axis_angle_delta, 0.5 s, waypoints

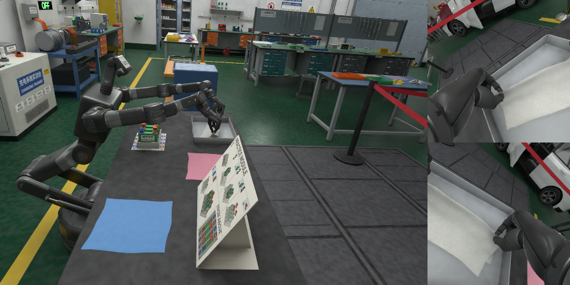R 729 -85 861, -1 5 -100, 99 -14 -2, 0, tips 15 41 124, 16 54 125, 7 45 63, -10 43 56, -22 42 51. L 777 124 867, -6 -23 -97, -98 21 1, 0, tips 15 -41 123, 17 -56 124, 6 -45 63, -10 -43 56, -22 -42 51. Base. Camera 526 -1572 1513, 12 89 -44, 99 -10 8

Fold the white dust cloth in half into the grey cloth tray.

right position: -0.9 0.0 2.6; rotation: 0.65 -0.58 -0.48 1.0; thumb: 0.2 1.4 -0.5; index: 0.3 -1.3 -0.5; middle: 0.0 0.0 0.0; ring: 0.0 0.0 0.0; little: 0.1 -0.1 0.1
left position: -2.4 0.3 2.4; rotation: 0.15 -0.18 0.97 2.3; thumb: 0.2 -1.2 -0.5; index: 0.1 1.2 -0.5; middle: 0.0 0.0 0.0; ring: 0.0 0.0 0.0; little: 0.0 0.0 0.0
base: 0.0 0.0 0.0
